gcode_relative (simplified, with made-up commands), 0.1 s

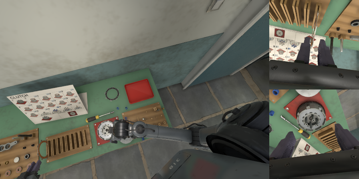R 306 45 981, 21 26 -94, -70 71 5, 94. L 467 532 909, 65 -27 -71, 38 93 0, 22. Base. Head -39 69. Camera 203 -35 1774, 28 -23 -93, -64 -77 0

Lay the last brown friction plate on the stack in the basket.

T2 G91 G1 X6.9 Y-2.9 Z-7.2
